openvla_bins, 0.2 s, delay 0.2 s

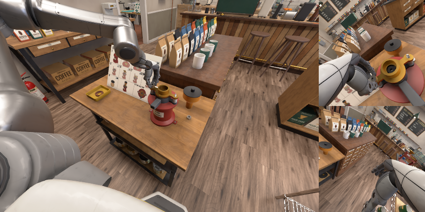R 500 17 126, 0 70 71, 42 -65 64, 104, tips 9 -10 133, 25 112 135, 7 113 135, -11 113 131. L -37 -109 576, -2 71 71, -56 58 -60, 16, tips 16 -36 133, 26 -68 135, 7 -68 135, -11 -46 60. Base. Head 25 45. Camera 546, 0 -70 -71

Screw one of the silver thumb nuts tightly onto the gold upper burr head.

128 128 128 128 128 128 255 128 128 128 128 128 128 128 128 128 128 128 128 128 127 127 127 129 129 2 128 128 128 128 128 128 128 128 128 128 128 128 128 128 128 128 128
